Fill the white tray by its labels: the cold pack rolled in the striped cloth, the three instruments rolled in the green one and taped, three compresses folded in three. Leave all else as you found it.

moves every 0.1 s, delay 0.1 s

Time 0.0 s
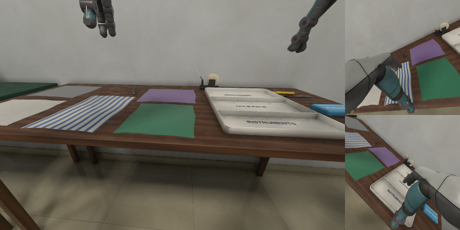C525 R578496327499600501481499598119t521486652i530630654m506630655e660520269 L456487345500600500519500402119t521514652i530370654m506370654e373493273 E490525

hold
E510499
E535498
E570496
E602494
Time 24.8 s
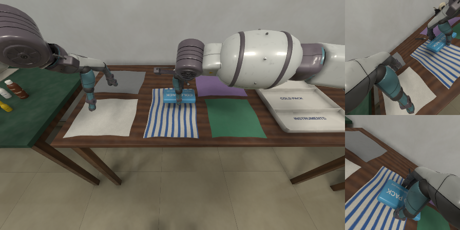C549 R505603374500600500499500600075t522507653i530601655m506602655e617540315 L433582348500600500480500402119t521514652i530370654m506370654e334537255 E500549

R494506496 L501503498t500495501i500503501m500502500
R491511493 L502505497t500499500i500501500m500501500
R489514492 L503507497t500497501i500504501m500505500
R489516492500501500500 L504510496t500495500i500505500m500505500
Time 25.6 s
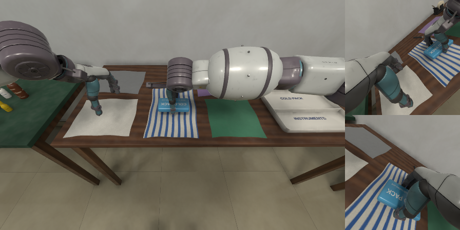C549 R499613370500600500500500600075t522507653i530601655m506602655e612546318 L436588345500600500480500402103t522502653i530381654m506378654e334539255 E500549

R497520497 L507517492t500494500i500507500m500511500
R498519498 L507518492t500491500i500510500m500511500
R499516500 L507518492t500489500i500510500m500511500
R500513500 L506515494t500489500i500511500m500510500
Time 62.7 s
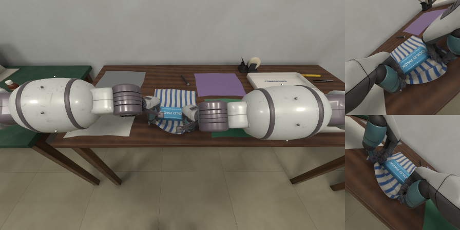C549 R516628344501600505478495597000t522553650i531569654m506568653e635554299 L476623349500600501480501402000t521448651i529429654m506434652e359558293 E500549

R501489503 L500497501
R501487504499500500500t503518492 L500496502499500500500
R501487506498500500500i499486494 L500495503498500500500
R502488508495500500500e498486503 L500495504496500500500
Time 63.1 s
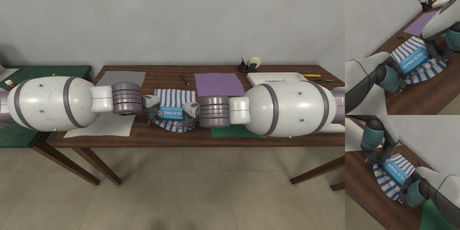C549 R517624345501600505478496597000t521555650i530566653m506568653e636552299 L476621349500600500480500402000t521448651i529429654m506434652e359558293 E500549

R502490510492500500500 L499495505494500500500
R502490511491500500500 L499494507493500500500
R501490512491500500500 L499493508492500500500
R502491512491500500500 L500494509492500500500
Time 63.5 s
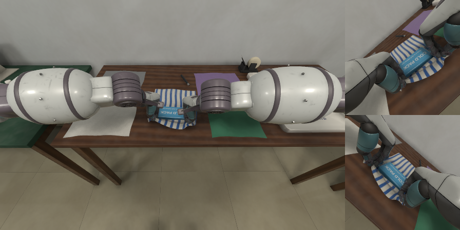C549 R517620348501600497478503597000t521555650i530566653m506567653e635546300 L476619351500600494480495402000t521448651i529429654m506434652e360555294 E500549

R502493513491500501500 L500495509493500500500
R502495514492501501500 L500497510493500500500
R501497513491501500500 L499498510492500500500e506493507
R501499513491500500500 L500499510492500499500
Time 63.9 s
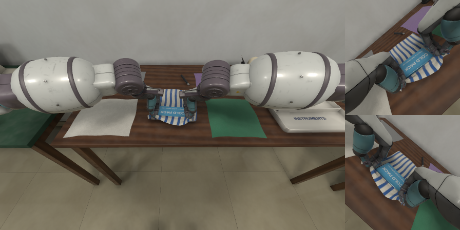C549 R518616353500599483478517596000t521555650i530566653m506568653e633543302 L476617354500598483480483404000t521448651i529430654m506434652e362553297 E500549

R501500513491500500500 L500500510492500499500
R501501512492500500500 L499501510491500500500
R501501512492500500500e491494508 L500501511491500500500
R501502513491500500500e491497508 L500501512491500500500
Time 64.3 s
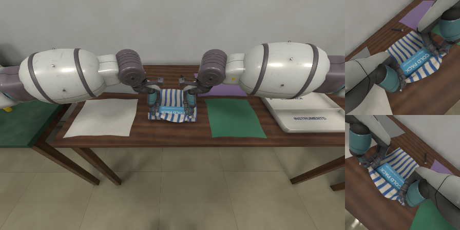C549 R518616358500595470478529593000t521556650i530566653m506568653e630543305 L476617358500596471480471406000t521448651i529430654m506434652e365552300 E500549

R501502513491500500500e489499509 L500502513492500500500
R501504512492500500500 L500502513492500500500
R501504511493500500500 L500503511493500500500
R500503509495500500500m500493497 L500502509494500500500
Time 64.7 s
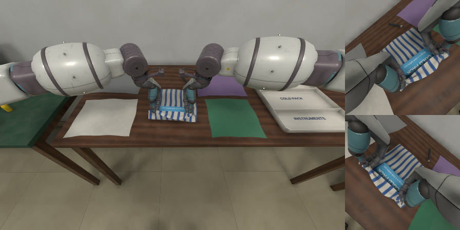C549 R519617362500591459478541589000t521556650i530566653m506568653e626542308 L476618362501591459480460411000t521448651i529430654m506434652e369552304 E500549

R500502506497500500500 L500502506496500500500
R500501503t503519492 L500501503
hold
R500500500500500500500
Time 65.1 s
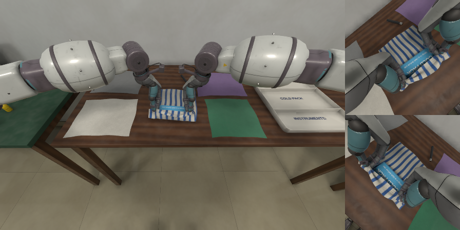C549 R519618365500589453478545586000t521555650i530566653m505567653e624543310 L476618365501588453479454414000t521448651i529430654m506434652e372553306 E500549

Ri499484494
hold
Ri499484493
R500500501498500500500t504520492m501492497 L500500501499500500500
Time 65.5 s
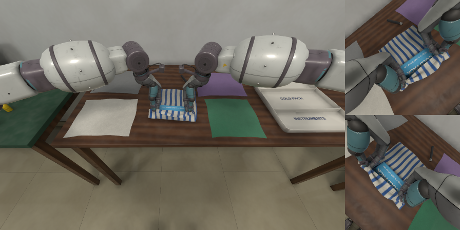C549 R519618365500588453478545586000t521556650i531566654m505567653e624543310 L476618365501588453480454413000t521448651i529430654m506434652e372553306 E500549

R500500502497500500500 L499500502497500500500
R501501503496500500500t504520491i498484493 L499501504495500500500
R501502505494500500500t504521491 L499501504494500500500
R501502505493500500500m501492496 L500501505493500500500
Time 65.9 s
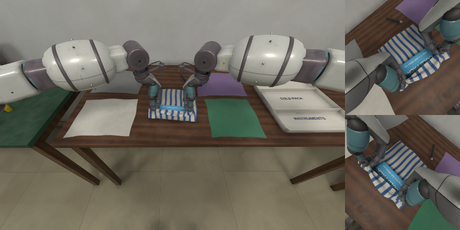C549 R519618365500586449478549584000t521556651i530566654m505567654e623543311 L476618366501586449480450416000t521448651i529430654m506434652e373553307 E500549

R502502506493500499500 L499502505493500500500e509498507
R503502506493500499500i499482492 L498502506493500500500
R502501506492500500500m501491496 L498501506493500500500
R501501505493500500500 L499501505493500500500
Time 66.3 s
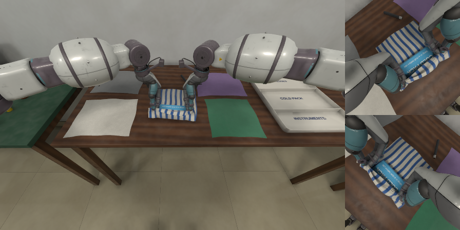C549 R520618367501580441478558578000t520556651i528567654m506567654e619544313 L475619367501580441480442421000t521448651i529430654m506434652e376553309 E500549

R501501505494500500500 L499501504493500500500
R501501504495500500500 L499501504495500500500
R501501503496500500500 L499500503497500500500
hold
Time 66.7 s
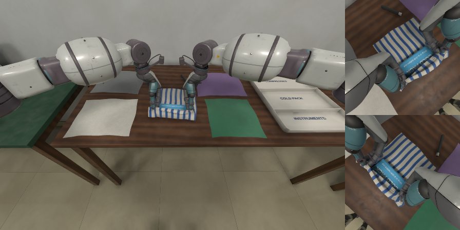C549 R520619369500575434478564574000t520555651i528567654m506567654e616546315 L475619368501575434480436426000t521448651i529430654m506434652e379554312 E500549

L499500500499500500500
hold
hold
hold
R501500501502500500500 L500500501502500501500
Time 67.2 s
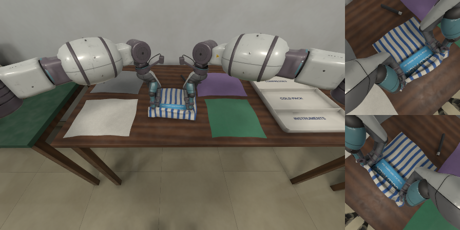C549 R520619369500574433478565572000t520555651i528567654m506567654e615546316 L475619369501574433480435427000t521448651i529430654m506434652e380554312 E500549

R501499501504500500500 L500500501504500501500
R500499501507500499500t503514494i501487495m500495497 L500499500506500500500t503484494i500513495m500502499
R499499500509500500500t502502499i502495498m500499499 L499499500508500500500t501498499i500504499m500497501
R499499500510500500500t501489502i502505500m500506500 L500499501510500500500t500509502i501497501m500492503
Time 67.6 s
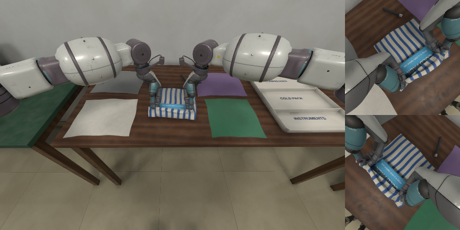C549 R520619369501578437478562576000t520555651i528567654m506567654e616545315 L475619369501577437480438424000t521448651i529430654m506434652e379554311 E500549

R499499500510500500500t501491502i501503500m501503500e509494494 L501499501511500500500i500498501m500494503
R499499501511500500500t501487503i500506501m501506501 L501499501511500500500t500513502i500494501m500492502
R499500501511500500500t500495501i500503501m500502501 L501499500511500500500t500505501i500498500m500498500
R499500500511500500500t500494500i500505500m500505500 L501500500511500500500t500504500i500496500m500496500
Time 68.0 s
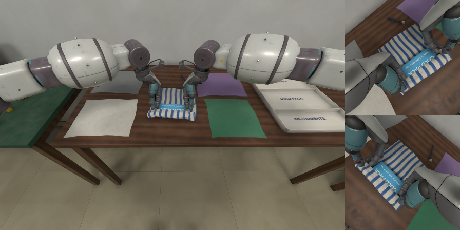C549 R520619371501587451478548585007t521544653i530571654m506572655e620543312 L475619370500587450480451415013t521459653i530426655m506425655e375553309 E500549

R499499500511500500500t500500499i500501500m500501500 L501499500512500500500t501500500i500499500m500499500
R500499500511500501500t500497500i500504500m500504500 L501499500511500499500t500503500i500496500m500496500e490497493
R499500500511500501500t500499500i500502500m500501500 L501499500511500499500t500501500i500499500m500499500
R499500500511500500500t500495500i500505500m500505500 L500500501511500500500t500504500i500496500m500496500
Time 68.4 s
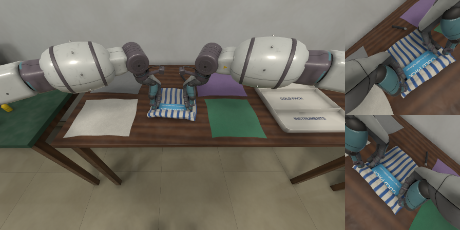C549 R519619371500594465478534591014t521541653i530575655m506576655e624543310 L476619371501594465480466408018t521461653i530423655m506422655e371552306 E500549

R499499500511500500500t500498500i500501500m500501500 L500500500511500500500t500501500i500499500m500499500
R500499500510500500500t500495500i500504500m500504500e507499494 L500500500510500500500t500504500i500496500m500496500
R500500500509500500500t500498500i500501500m500501500 L501500500509500500500t500501500i500499500m500499500
R499500500508500500500t500495500i500505500m500505500 L501499500508500500500t500504500i500496500m500496500
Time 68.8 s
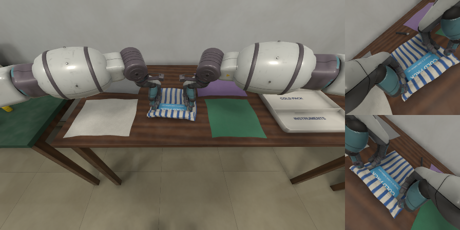C549 R519618372500598479478520595021t521537653i530579655m506579655e627543307 L476619372501598480480480404024t521464653i530420655m506419655e368553303 E500549

R500501500506500500500t500493500i500507500m500507500 L501500499505500500500t500506500i500494500m500495500
R500500500 L500500500503500500500
Li500497500
hold
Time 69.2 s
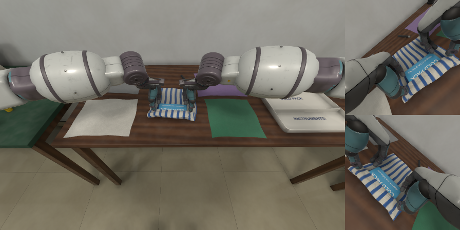C549 R519619372500599486478513597035t521530653i530585655m506586655e629544306 L476619372500599486480487403035t521470653i530414655m506414655e366553302 E500549

hold
R500498498501500501500i500501500 L500498499501501499500i500499500m500499500
R500496496502501503500t501498500i500502500m500501500 L501496498502502497500t500501500
R499495494504501505500m500502500 L502495496504503495500t500502500i500498500m500498500
R499494493506501506500 L502494495505503494500t500501500i500499500
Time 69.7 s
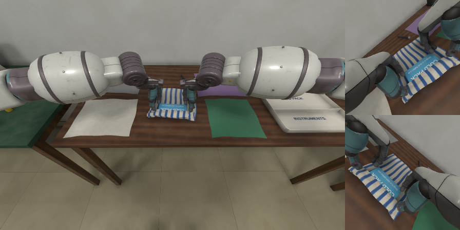C549 R519618371498599487478512597037t521530653i530587655m506586655e630544305 L476618372502599488478488403037t521470653i530413655m505413655e365554300 E500549

R499493492506501507500t500498500i500501500m500502500 L502494493506504493500t500502500i500498500m500498500
R498493491507501507500i500502500m500502500 L502494493506504492500i500499500
R498496491507501508500t500498500i500502500m500502500 L503496493506505491500t500503500i500498500m500498500
R497498491507501508500 L503497493506505492500t501501500i500499500m500499500
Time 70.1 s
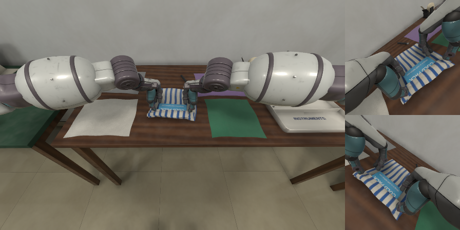C549 R518615369489599496479501598041t521527653i530589655m506589655e635546300 L478616370511599495473499404040t521472653i530411655m505411655e360556295 E500549

R497499491508501506500t500497500i500502500m500502500e509508489 L503499492508504493500t501503500i500497500m500497500
R495500490509501503500t500498500 L504501491509502495500t500501500i500499500m500499500e490507487
R494502490510500501500t500497500i500503500m500503500 L505502490510501497500t500504500i500497500m500497500
R493503489511500500500i500501500m500501500 L505503489511500498500t500501500i500499500m500499500
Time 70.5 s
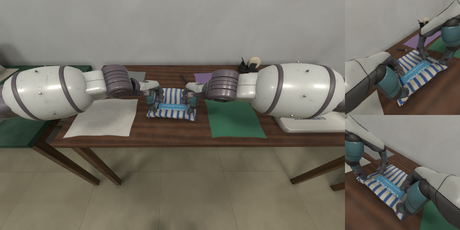C549 R516614365481598508481488597046t521525653i530591655m506591655e639550295 L479615367520598506468512406045t521474653i530409655m505409655e355558289 E500549

R493505489512500500500t500497500i500503500m500503500 L505505488511500499500t500504500i500497500m500497500
R492505490512500499500t500498500i500501500m500501500 L505506489511500499500t500501500i500499500m500499500
R493506492510500499500t500497500i500503500m500503500 L505505491511500499500t500504500i500497500m500497500
R495505494507500500500e499526494 L504506492510500499500
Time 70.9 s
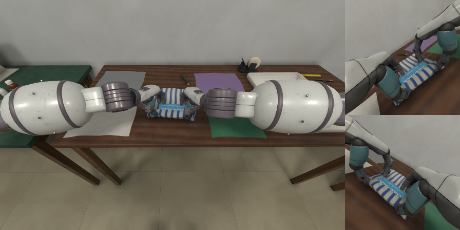C549 R514615362481596522481475595050t521523653i530593655m506593655e640556294 L481616363522596519468525409050t521477653i530407655m505407655e353564285 E500549

R498502498504500500500t500497500i500503500m500503500e502530490 L502508495510500499500i500497500m500498500
Re501520493 L502511497510500499500t500502500m500498499
L501510498509500500500
R500501500
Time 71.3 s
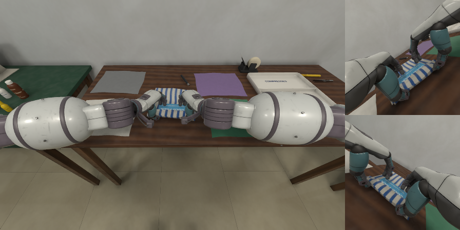C549 R512617361482594530481466592056t521520653i530596655m506597655e639566291 L483619361523591534468540414055t521480653i530404655m505404655e352571281 E500549

hold
hold
hold
R503496501498499500500t500498501i500502500m500501500
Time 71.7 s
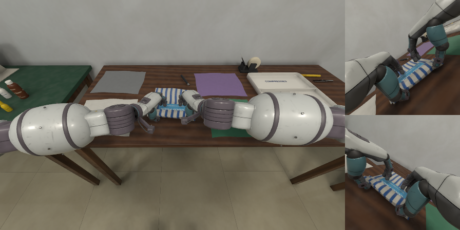C549 R512617361482594530481466592057t521519653i530597655m506597655e640566291 L483620361523590538468544416057t521481653i530404655m505403654e353573280 E500549

R506491501496497500500
R511486502494496499500t500499500
R515484502492494499500
R520482503493492499500
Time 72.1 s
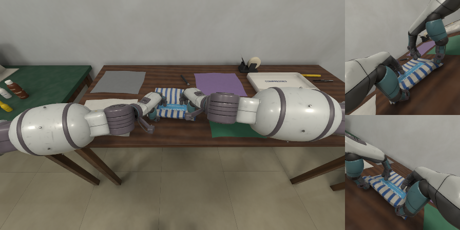C549 R514614361482595525477471593060t521517654i530598655m506598655e642562290 L483620361523590538468544416057t521481653i530404655m505403654e353573280 E500549

R523482502494490500500
R526483500497489500500
R528485500500488500500
R531487500502487499500
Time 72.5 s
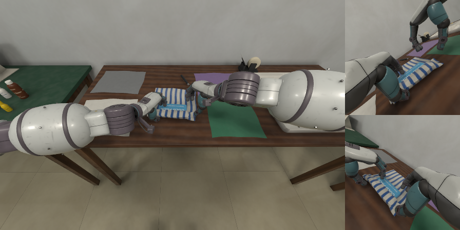C549 R522608361480597516467478592060t521518653i530598655m506598655e650552282 L483620361523590538468544416057t521481653i530404655m505403654e353573280 E500549

R533488500502487499500e521481468
R533490499501488499500e518482470
R531492499501489500500e515486472
R525495499501492500500
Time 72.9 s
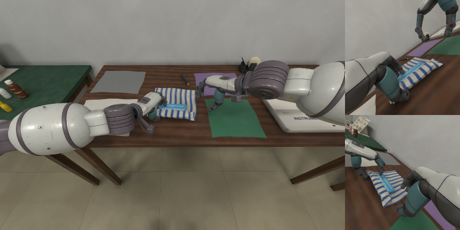C549 R536602361479597515449477583060t521518653i530598655m506598655e658544270 L483620361523590538468544416057t521481653i530404655m505403654e352573280 E500549

R518498499501494500500
R510499500
R503499501
hold
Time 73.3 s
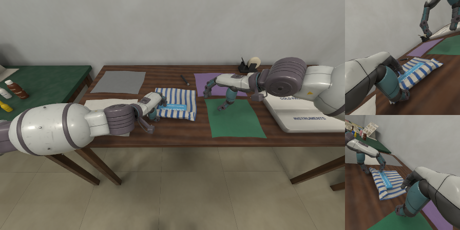C549 R544600361478596514441475577060t521518653i530598655m506598655e661542263 L483620361523590538468544416057t521481653i530404655m505403654e352573280 E500549

hold
hold
hold
R498500499498500501500
R495499497497501504500
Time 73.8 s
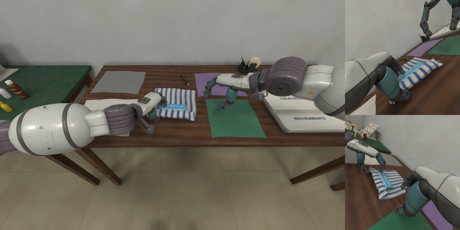C549 R545600361478597514441475577060t521518653i530598655m506598655e661542263 L483620361523590538468544416057t521481653i530404655m505403654e353573280 E500549

R492498496496503506500
R490497494494504508500
R488496493492505510500
R487495493490505512500
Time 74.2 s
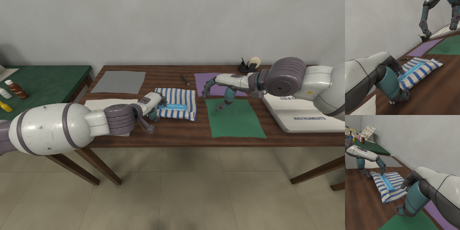C549 R542600359473596510445476580060t521518653i530598655m506598655e661543263 L483620361523590538468544416057t521481653i530404655m505403654e353573280 E500549

R485493492489506515500
R483491492487508517500e500500500
R481489490485509518500
R480486491484509519500
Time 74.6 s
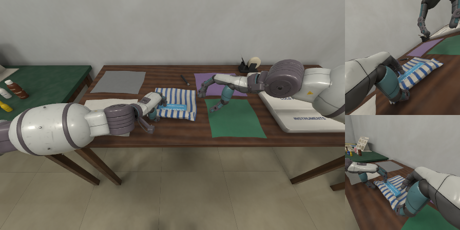C549 R534596355453588498458480589060t521518653i530598655m506598655e661544263 L483620361523590538468544416057t521481653i530404655m505403654e353573280 E500549

R480485491482510521500
R481483492480510523500
R482481493477511524500
R482478495475512525500e500500501
